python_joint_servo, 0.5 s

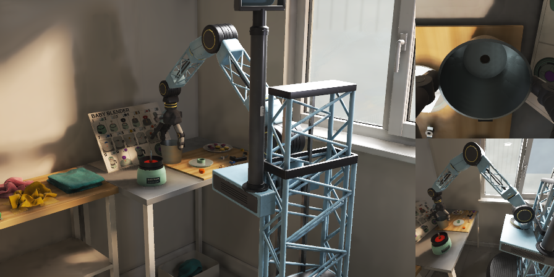R joints -9 40 -3 89 2 51 -5, 792 90 106, 0 -1 -100, 98 19 0, 109, tips 0 -67 175, 30 125 157, 0 65 178, -30 125 157. Torso joints 441. Base. Camera -1301 1128 776, 83 -49 -27, -51 -86 0
arm.servo_j([-0.158, 0.692, -0.047, 1.557, 0.029, 0.893, -0.086])
arm.gripper.move(0.109)
arm.move_thumb(0.000, -0.067, 0.175)
arm.move_index(0.030, 0.125, 0.157)
arm.move_middle(0.000, 0.065, 0.178)
arm.move_ring(-0.030, 0.125, 0.157)
torso.move(0.441)
base.move(0.000, 0.000, 0.000)

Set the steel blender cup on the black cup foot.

arm.gripper.move(0.091)
arm.move_thumb(0.000, -0.046, 0.176)
arm.move_index(0.030, 0.110, 0.169)
arm.move_middle(0.000, 0.027, 0.174)
arm.move_ring(-0.030, 0.112, 0.167)
